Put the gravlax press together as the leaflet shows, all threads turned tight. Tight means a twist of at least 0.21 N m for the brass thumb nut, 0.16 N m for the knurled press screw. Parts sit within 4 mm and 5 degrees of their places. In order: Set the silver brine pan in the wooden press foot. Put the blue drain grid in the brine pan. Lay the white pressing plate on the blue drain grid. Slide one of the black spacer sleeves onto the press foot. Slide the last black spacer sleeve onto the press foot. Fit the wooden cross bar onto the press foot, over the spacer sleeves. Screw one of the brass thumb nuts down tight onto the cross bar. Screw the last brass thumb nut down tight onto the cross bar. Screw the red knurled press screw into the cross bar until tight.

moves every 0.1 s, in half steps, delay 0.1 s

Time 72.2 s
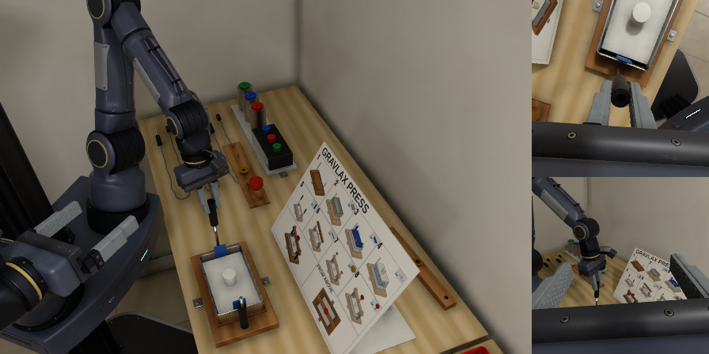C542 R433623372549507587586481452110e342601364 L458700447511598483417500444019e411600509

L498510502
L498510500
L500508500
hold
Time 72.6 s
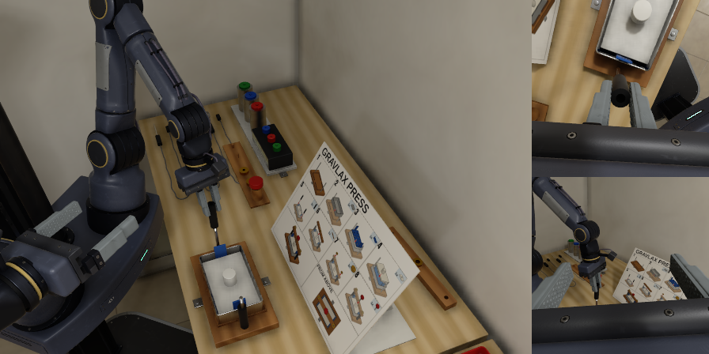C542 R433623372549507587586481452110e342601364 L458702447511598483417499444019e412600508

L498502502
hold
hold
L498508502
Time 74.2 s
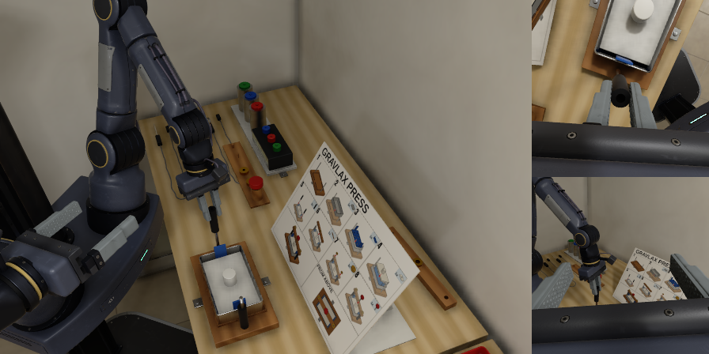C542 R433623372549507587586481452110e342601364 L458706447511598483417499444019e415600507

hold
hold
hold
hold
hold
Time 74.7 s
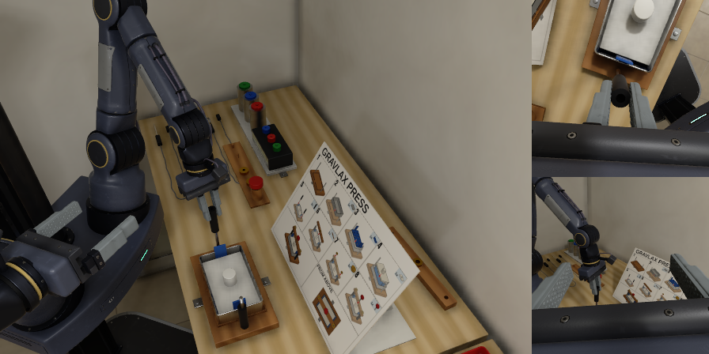C542 R433623372549507587586481452110e342601365 L457706447511598483417500444019e414600507

hold
L500498502498500498500
L502498502
L502500502
L500504502
L500508502
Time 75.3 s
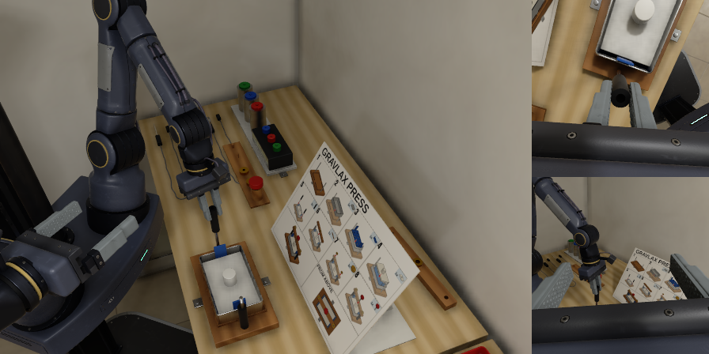C542 R433623372549507587586481452110e342601364 L458706447512598482417499444019e414600507

L500514502
L500500502
hold
L500500500
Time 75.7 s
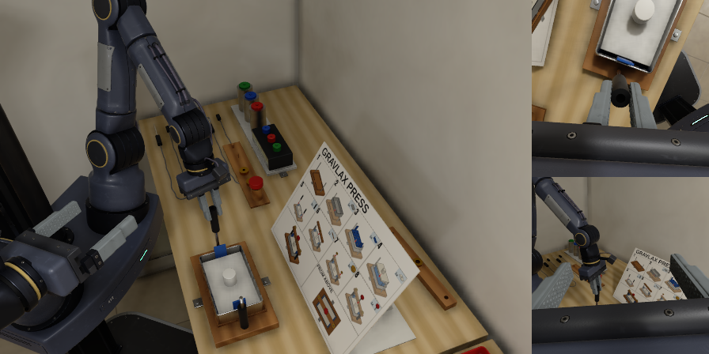C542 R433623372550507587586481452110e342601364 L458706447512598482417499444019e414600507

hold
hold
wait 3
L498500502
hold
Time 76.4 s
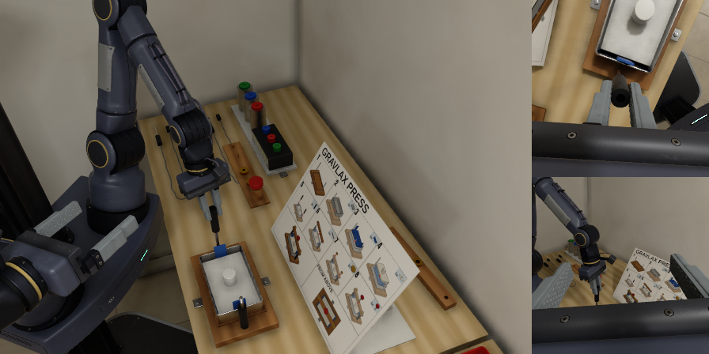C542 R433623372549507587586481452110e342601364 L458706447512598482417499444019e414600507

hold
L498502502
hold
L498506502
L498508502
L498512502
L498500502
hold
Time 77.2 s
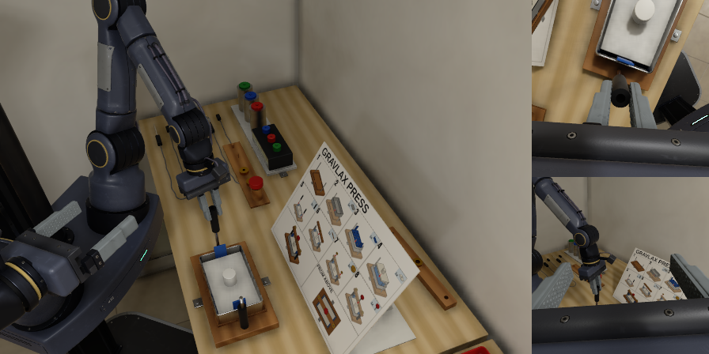C542 R433623372549507587586481452110e342601364 L458706447512598481417500444019e414600507

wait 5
L498502502
L498504502
hold
hold
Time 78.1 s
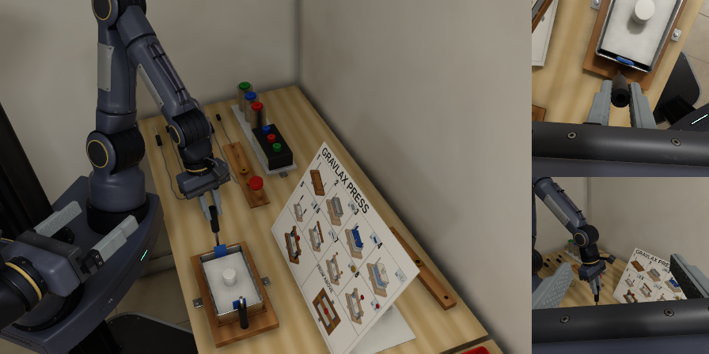C542 R433623372549507587586481452110e342601364 L458706447512598481417500444019e414600507

hold
L498506502
L500506502
L500504500
L498504500
L496504500
L496504502
hold
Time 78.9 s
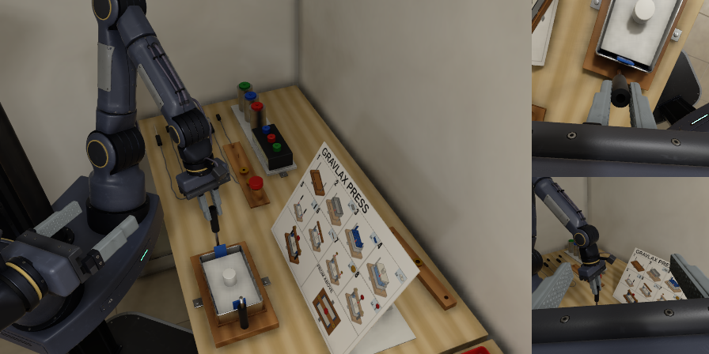C542 R433623372549507587586481452110e342601365 L458706447512598482417500444019e414600507

L496506504
L498506504
L499504506
L500504504
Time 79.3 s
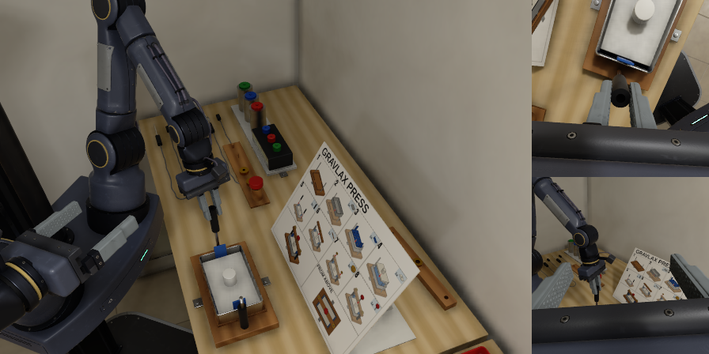C542 R433623372549507587586481452110e342601365 L458706448512597481417500444019e414600508

L502506504
L500504504
L498500504
L496502502
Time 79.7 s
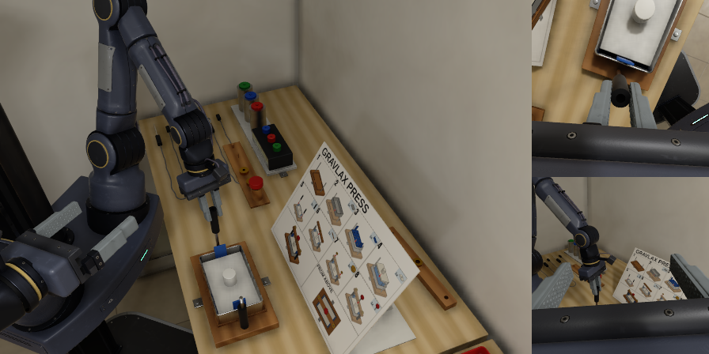C542 R433623372550507587586481452110e342601364 L458706448511598481417499444019e414600507

L498504502500500500500
L498504502
L498504502
L498504502
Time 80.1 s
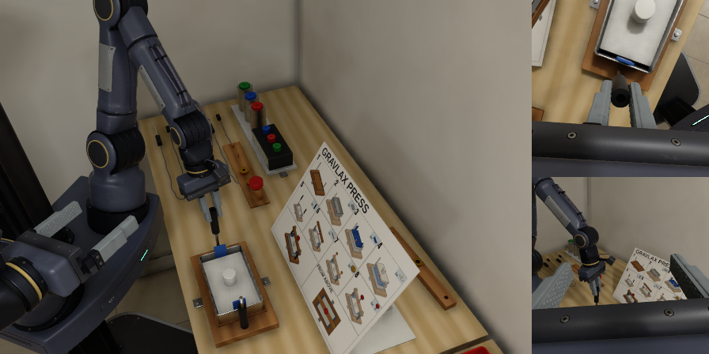C542 R433623372549507587586481452110e342601364 L458707448512597481417499444019e415600507

L498506502498500500500
L498506500
L498504500
L500504500
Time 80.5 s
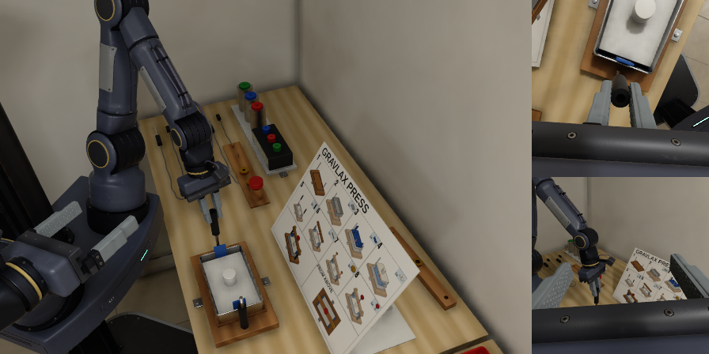C542 R433623372549507587586481452110e342601364 L458709448511597480417498444019e416600507

L500504500500502498500
L498506500
L498504502
L498504502
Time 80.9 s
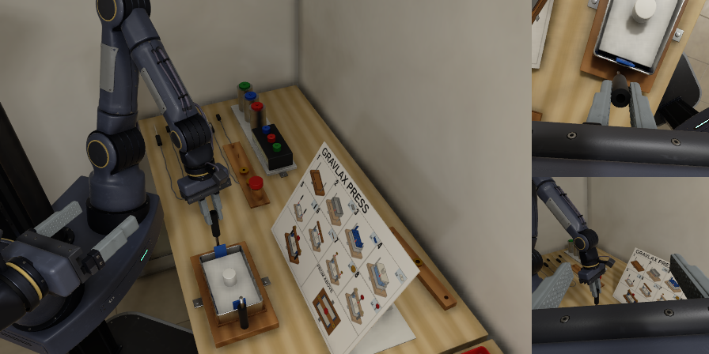C542 R433623372549507587586481452110e342601364 L458710447512597480417499445019e417600506

L498506502
L498506500
L498504500
L498504502
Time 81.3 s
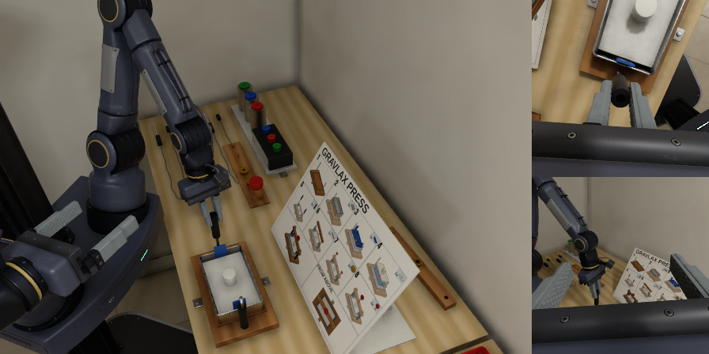C542 R433623372549507587586481452110e342601364 L458711447512597480417499445019e418600505

L498506502
L498506502
L498506502
L498504502
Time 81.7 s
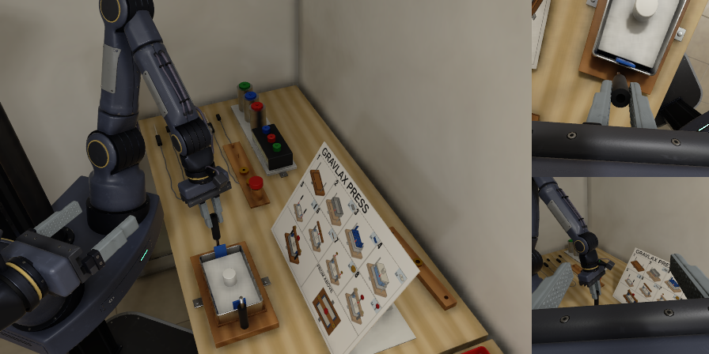C542 R433623372549507587586481452110e342601364 L458712447512597480417499445019e419600505

L500504502
L500504502
L498506502
L498506502
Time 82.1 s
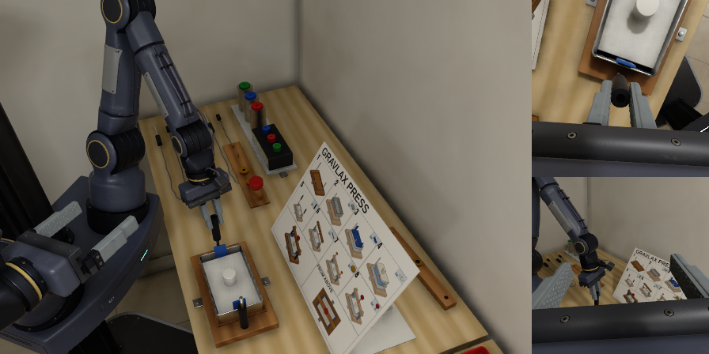C542 R433623372550507587586481452110e342601364 L458714447512597480417499445019e420600504

L498506502
L498504502
L498504500
L498504500
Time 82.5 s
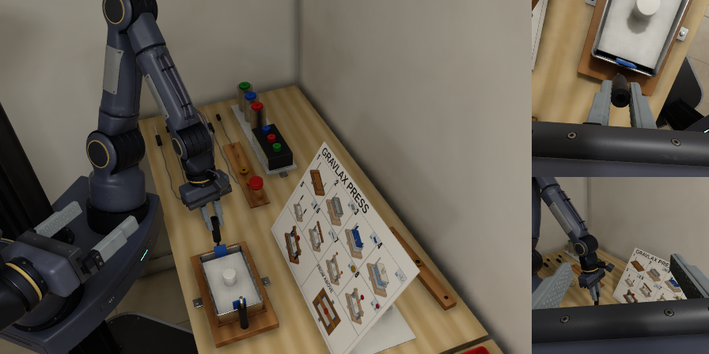C542 R433623372550507587586481452110e342601364 L458715447512597480417499445019e421601503

L498504502
L498504502500500498500
L498506502
L498506502
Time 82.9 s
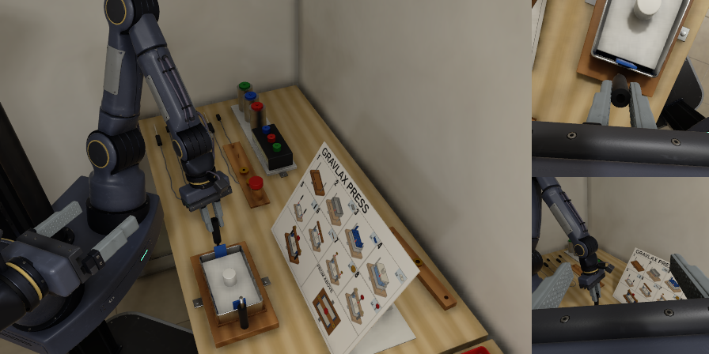C542 R433623372549507587586481452110e342601364 L458716447512597480417499445019e422601503

L500504502
L500504502
L498504502
L498506502
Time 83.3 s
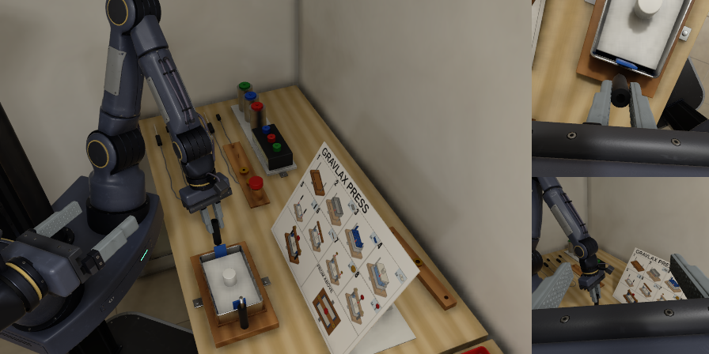C542 R433623372549507587586481452110e342601364 L458717447512597480417499445019e423601502

hold
L498504502502500500500
hold
L498504502
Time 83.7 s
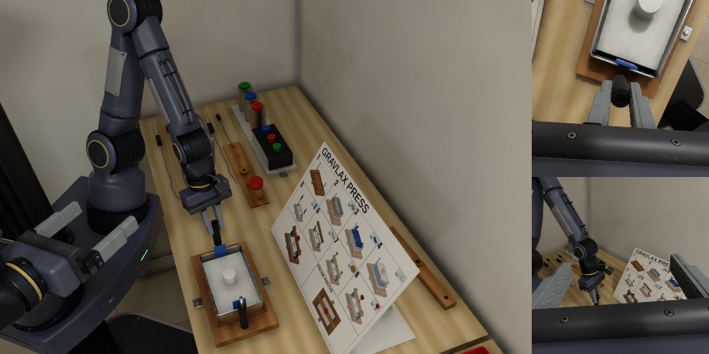C542 R433623372550507587586481452110e342601364 L458718447513597481417500445019e424601501

L498504500
L498504500
L500504502
L500504502
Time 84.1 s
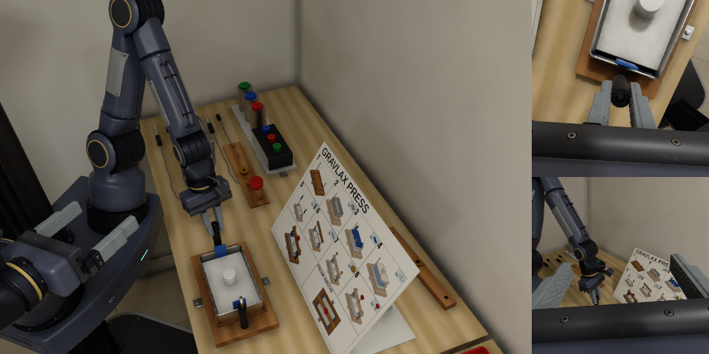C542 R433623372549507587586481452110e342601364 L458719447513597481417500445019e425601500

L498504502
L498504502
L498506502
L498506502
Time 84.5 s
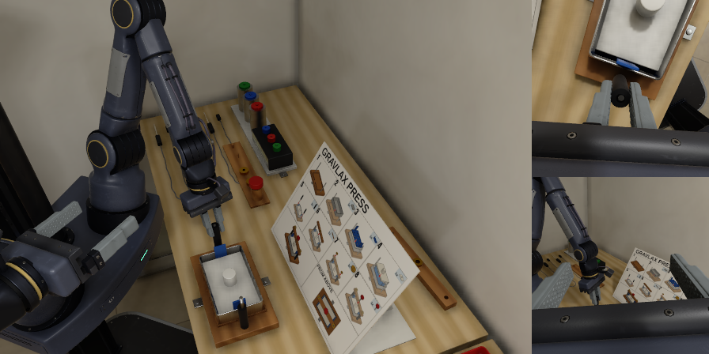C542 R433623372549507587586481452110e342601364 L458720447512597481417500445019e426601500

L498504500
L498504500
L498504502
L498504502
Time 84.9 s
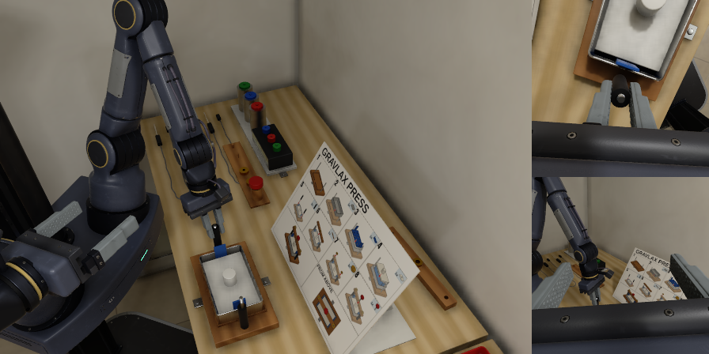C542 R433623372549507587586481452110e342601364 L458722447513597481417500445019e427602498

L498504502
L498506502
L498504500
L498504500
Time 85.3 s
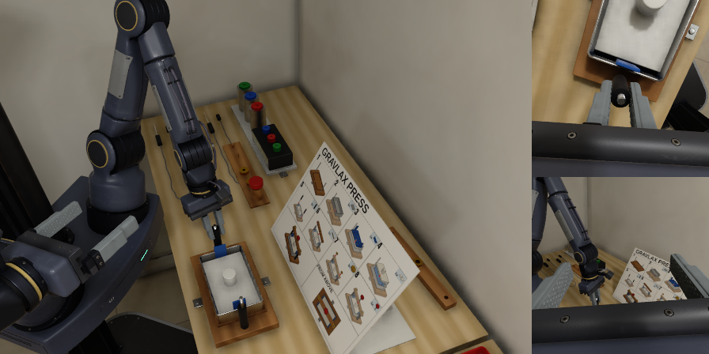C542 R433623372549507587586481452110e342601364 L458723447513597481417500445019e428602498

L500504502
L500504502
L498504502500500498500
L498506500
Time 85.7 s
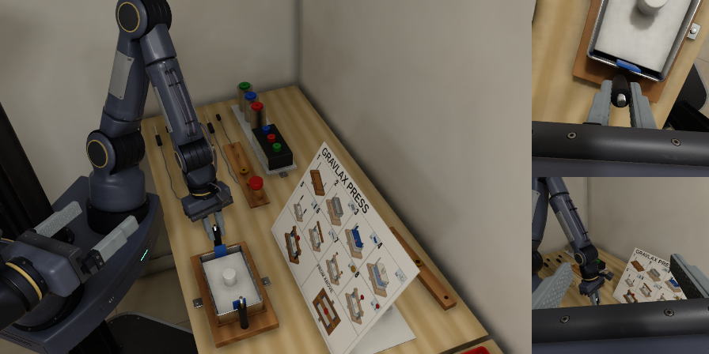C542 R433623372549507587586481452110e342601364 L458724447512597481417500445019e429602497

L498506502500500500500
L500504502
L498502502502500500500
L498502502
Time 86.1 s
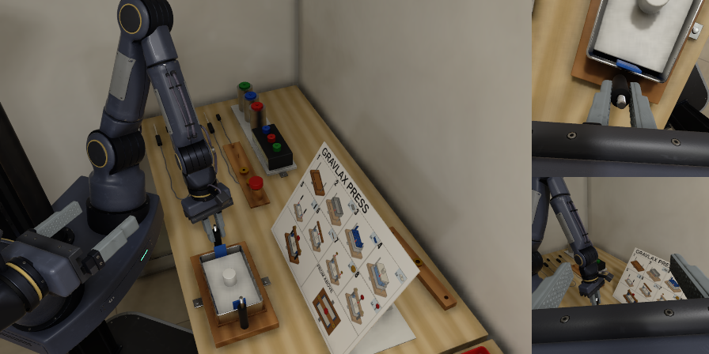C542 R433623372549507587586481452110e342601364 L458725447513597481417500445019e430602495

hold
hold
hold
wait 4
L498500500
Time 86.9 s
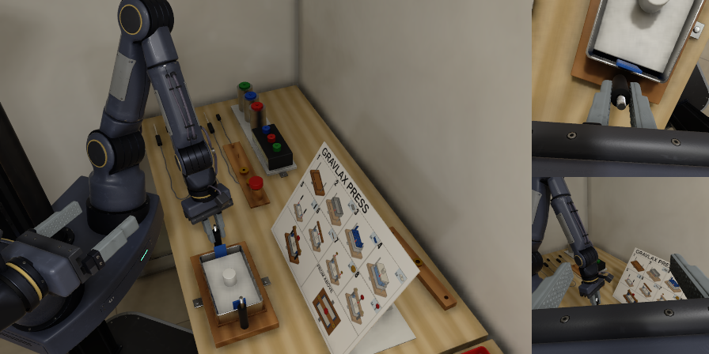C542 R433623372549507587586481452110e342601364 L458726447513598482417501445019e430602495

L498506500
L498510500
L498510502
L498508502
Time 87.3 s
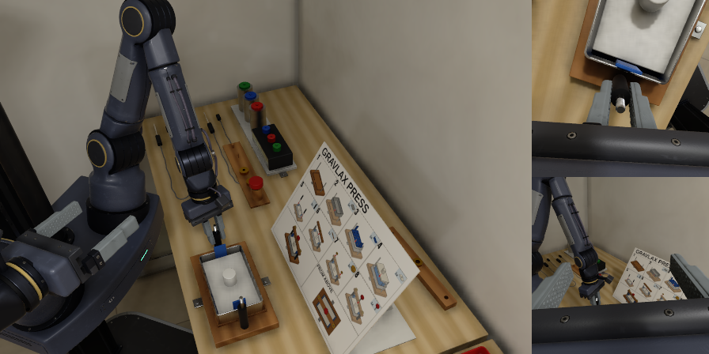C542 R433623372549507587586481452110e342601364 L458727447513598482417501445019e431603493

L498510502
L498508500
hold
L500502502
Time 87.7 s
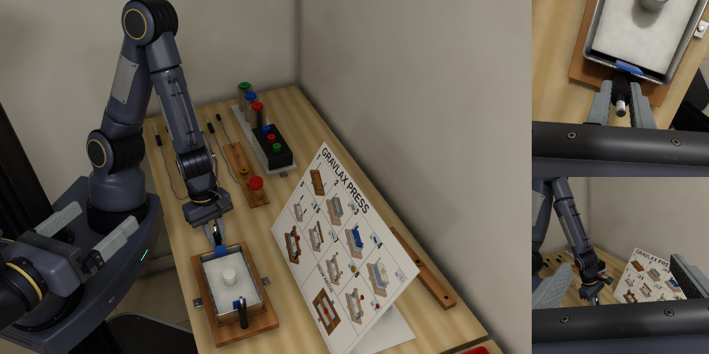C542 R433623372549507587586481452110e342601364 L458729447513598482417501445019e433603491

hold
hold
L498500502
hold
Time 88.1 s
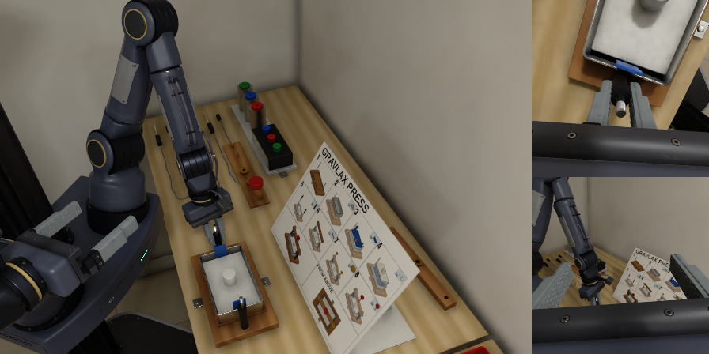C542 R433623372549507587586481452110e342601365 L458729447513598482417501445019e433603491

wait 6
L498500502500500500510
hold
hold
hold
L498496500
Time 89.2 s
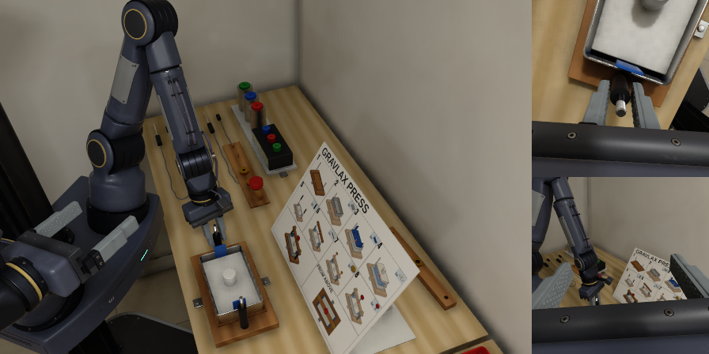C542 R433623372549507587586481452110e342601364 L458729447513598482417501445029e433603491

L496478504
L495458509498498500540
L489436513496490502540
L488418515495480507537
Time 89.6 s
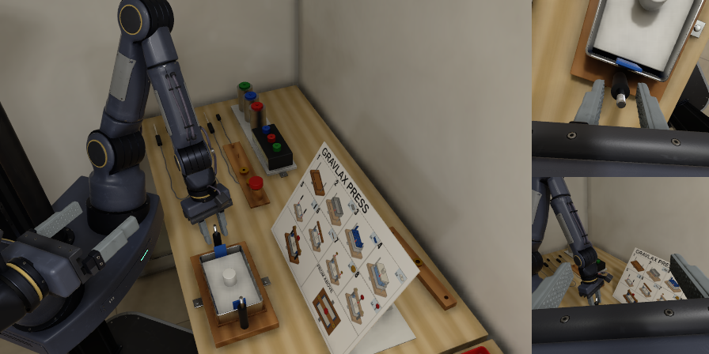C542 R433623372549507587586481452110e342601364 L457725448513597482417500444043e429602496

L490404521493470509500
L493398527491462511500
L502392534493454511500
L512396539497450510500
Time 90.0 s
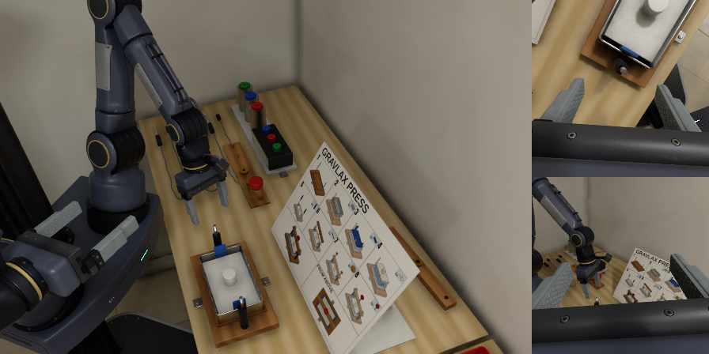C542 R433623372549507587586481453110e342601364 L455705452511597479430493429080e408600511

L525400545501446508500
L538408552505444506500
L551414557504440504500
L561424560506436501500
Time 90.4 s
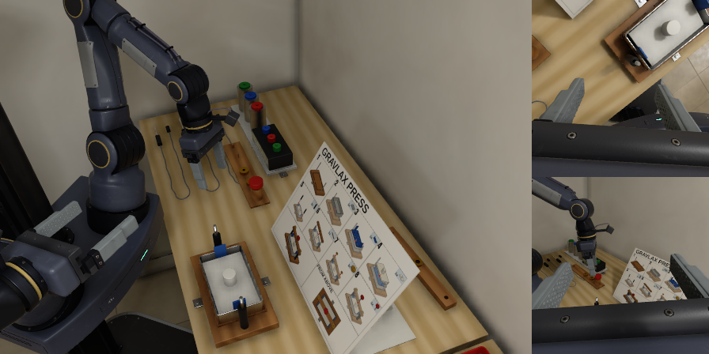C542 R433623372549507587586481452110e342601364 L459686460513598482458489410080e394602517

L571434562506432497500
L582444563503432494500
L587460561501434492500
L593472560499434490500
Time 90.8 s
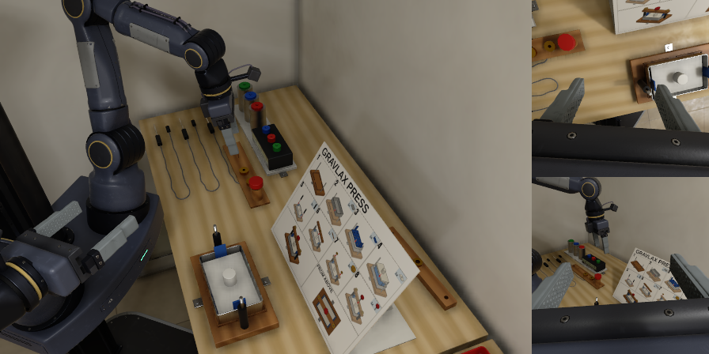C542 R433623372550507587586481452110e342601364 L472671473519598493504492400080e395601516

L601486557495432489500
L604500553491434487500
L606516545486436485500
L603526537480440486500
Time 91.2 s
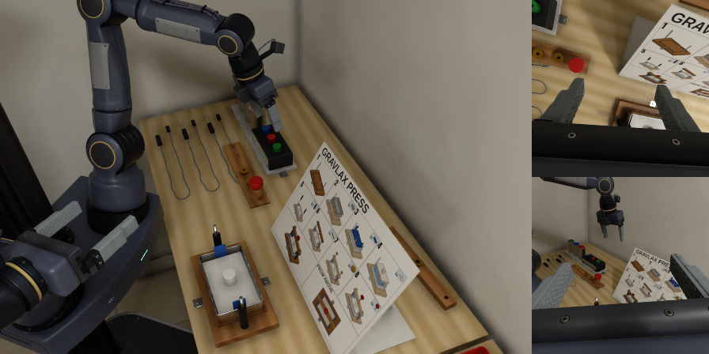C542 R433623372550507587586481452110e342601365 L493666485527596501550487414080e406600511

L600538527476446487500
L597548521472450487500
L594560514469452489500
L589566506467456494500
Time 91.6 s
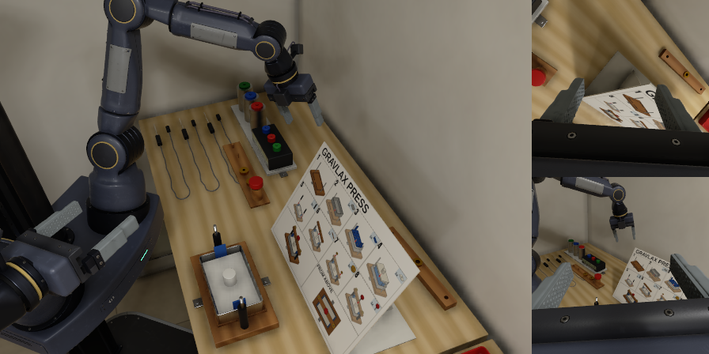C542 R433623372550507587586481452110e342601365 L517674493535594499581469450080e422602508

L584572497463462496500
L579576489459466496500
L573582484458468499500
L568586476454470503500
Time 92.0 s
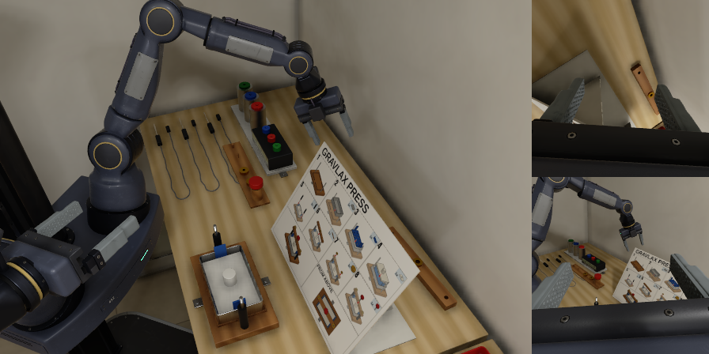C542 R433623372550507587586481452110e341601365 L536689493539591486590459486080e439609507

L561586471452476505500
L559588465450480506500
L552586460451484508500
L545582455451488510500
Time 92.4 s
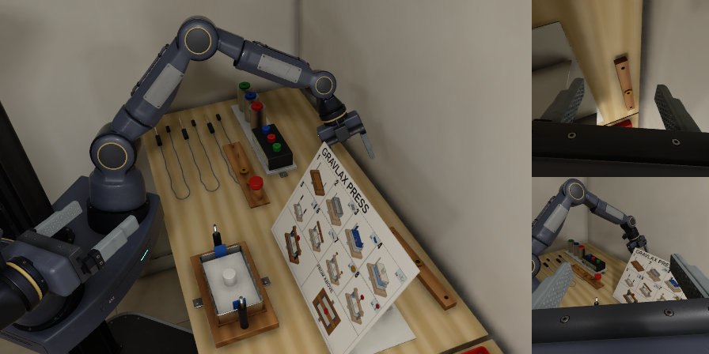C542 R433623372550507587586481452110e341601365 L550707488540584464591463517080e455624511

L539578451451490509500
L533570452453492509500
L525560453455496511500
L521548457461498508500
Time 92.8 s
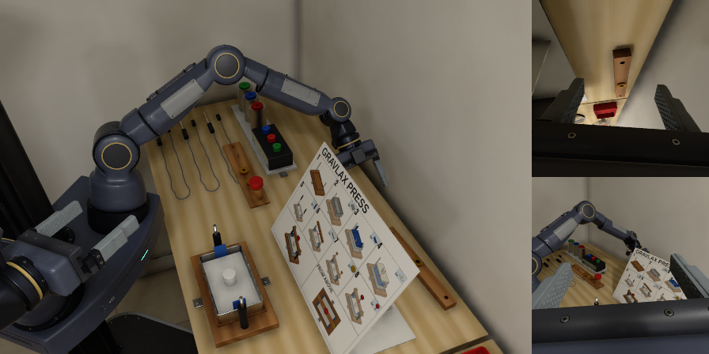C542 R433623372550507587586481452110e341601365 L559724478538570440592480535080e468646517

L516534464469500508500
L511526469473500507500
L505514475480500504500
L502508484486500502500
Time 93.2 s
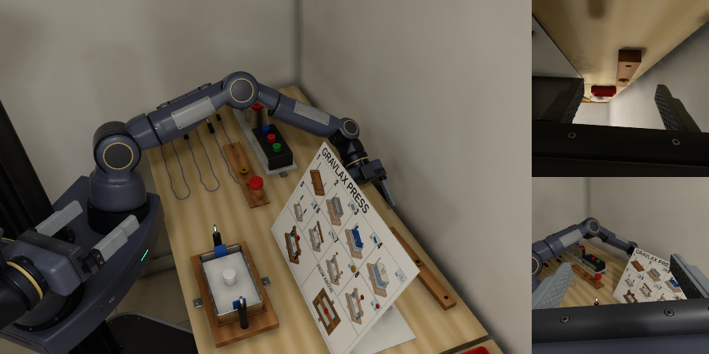C542 R433623372550507587586481452110e341601365 L563733471534556424592496538080e473664517

L501500490492500501500
L499502494496500500500
L500500496498500500500
hold
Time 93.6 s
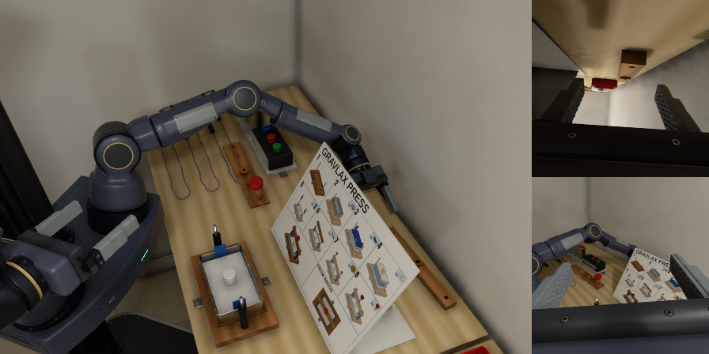C542 R433623372549507587586481452110e341601365 L564734468533551421592500539080e474669516

hold
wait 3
L496496498
hold
hold
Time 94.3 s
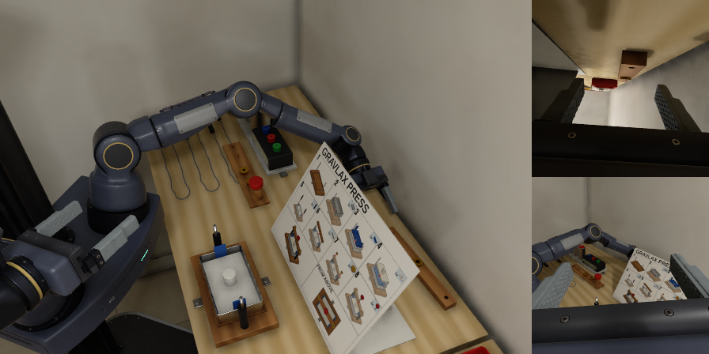C542 R433623372549507587586481452110e341601365 L564734468533550420592500538080e475669516

hold
L504508483
L512520464
L519528450
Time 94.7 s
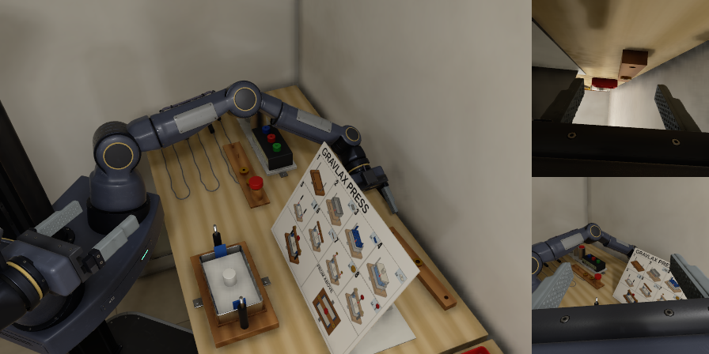C542 R433623372549507587586481452110e341601365 L564735467533550420592500539080e475670516

L519530450
L517526454
L514522464
L509516473
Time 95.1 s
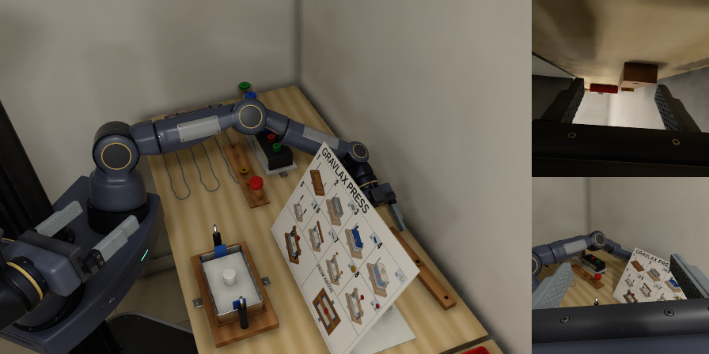C542 R433623372550507587586481452110e341601365 L569741457533550420592500538080e478678507

L506510479
L503504490
L500500496
hold
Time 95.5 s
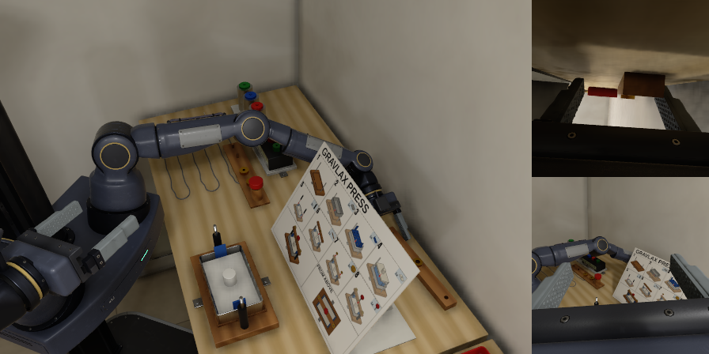C542 R433623372549507587586481452110e341601365 L570744452533550420592500538080e479682503

L498496500500500500460
L498498500500500500460
L498498500500500500460
hold
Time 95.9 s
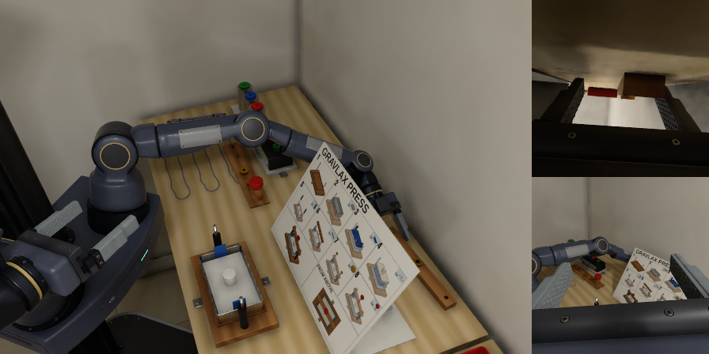C542 R433623372549507587586481452110e341601365 L571744452533550420592500538080e479683503

L498498500500500498460
L496498500500500498460
L496498500500500500460
hold
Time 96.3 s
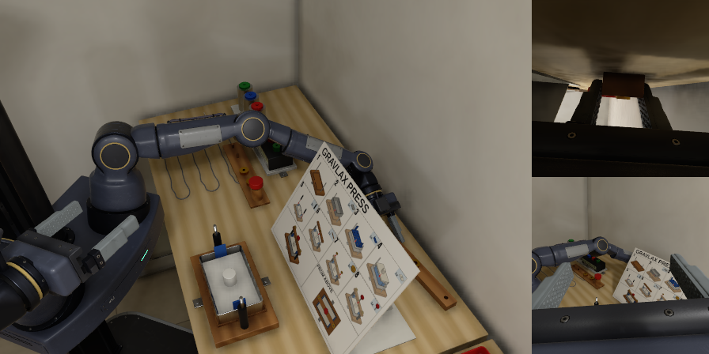C542 R433623372549507587586481452110e341601365 L570744452533550420592500538040e479682503

L498498498
hold
L498496500
L498488500
L498476500
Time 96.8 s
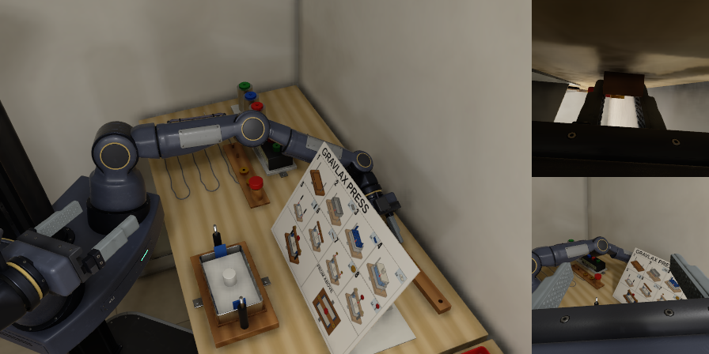C542 R433623372549507587586481452110e341601365 L570744452533550420592500538031e479682503

L498462500
L498454500
L498454500
L496464500498500500500
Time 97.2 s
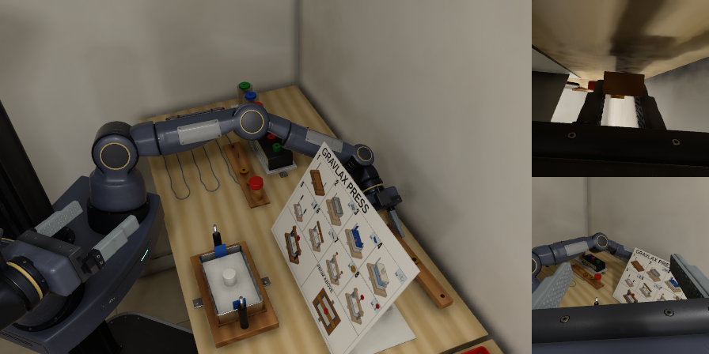C542 R433623372549507587586481452110e341601365 L571738452533551420592500539031e479677504

L496478500
L498490500
hold
hold
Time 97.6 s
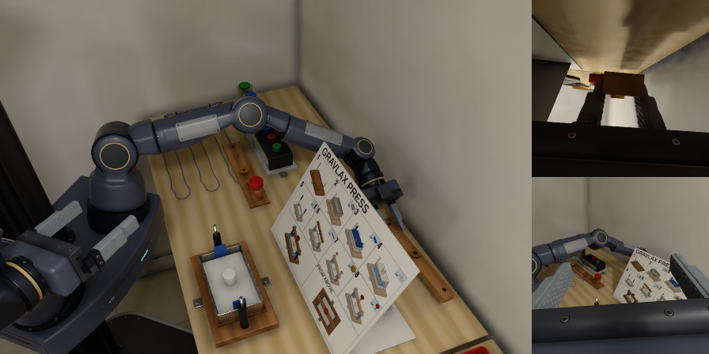C542 R433623372549507587586481452110e341601365 L570733452533550420592500539031e479673505

L494478503501500494500
L491456507503500490500
L485432512505502487500
L481420514505502487500
